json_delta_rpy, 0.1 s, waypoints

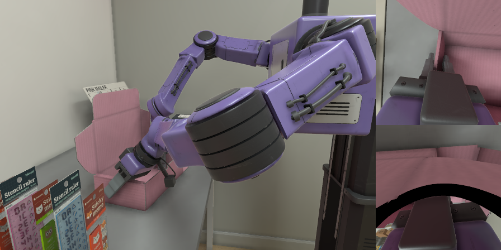R 473 -76 15, 0 0 -100, -9 -100 0, 11. L 545 162 42, 68 2 -74, -22 -95 -23, 25. Base. Camera 267 735 358, 14 -96 -23, -99 -14 -1

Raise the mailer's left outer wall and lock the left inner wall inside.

{"right": {"position": {"x": 1.4, "y": -1.8, "z": -10.1}, "rotation": {"roll": 0.2, "pitch": 0.0, "yaw": 0.3}, "grip": 0.10}, "left": {"position": {"x": 4.4, "y": 6.0, "z": -22.2}, "rotation": {"roll": 2.9, "pitch": -0.3, "yaw": 0.1}, "grip": 0.24}}
